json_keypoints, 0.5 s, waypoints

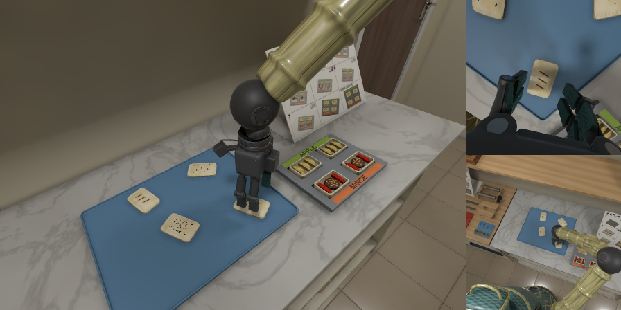R 628 -65 59, 0 0 -100, 48 -88 0, 68. Base. Camera 333 174 499, 64 -41 -65, -57 -82 -6
{"arm": {"points": [628.3, -65.2, 179.4, 607.3, -26.7, 59.4, 649.4, -103.8, 59.4]}, "base": [0.0, 0.0, 0.000]}

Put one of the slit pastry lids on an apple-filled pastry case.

{"arm": {"points": [630.9, -59.4, 175.7, 610.0, -20.1, 55.9, 652.9, -96.7, 55.4]}}
